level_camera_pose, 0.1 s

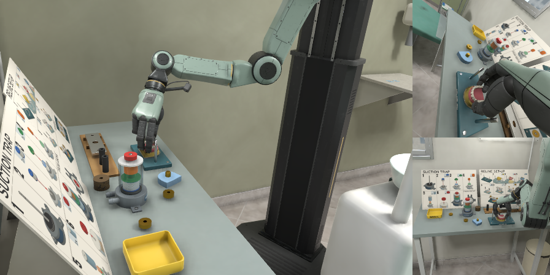R -151 454 1014, -9 100 -1, -17 -3 -99, 41, tips 19 23 148, 31 87 150, 8 79 150, -13 51 68. Base. Camera 1325, 3 38 92, 100 -7 0
R462614504491600499483497401041t500500500i500500500m500500500r500500500 B500500500

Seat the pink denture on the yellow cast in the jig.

R462613504491600499483497401027t500506499i499495499m500499499
